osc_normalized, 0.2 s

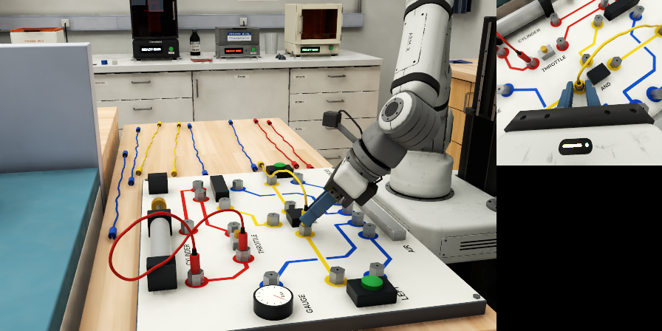R 452 330 60, 55 -33 -77, -51 -86 0, 22. Base. Camera 701 1074 402, -18 -93 -31, -98 19 0

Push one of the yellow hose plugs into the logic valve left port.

[-0.024, 0.015, 0.030, 0.002, 0.007, 0.007, 0.59, 0.000, 0.000, 0.000]
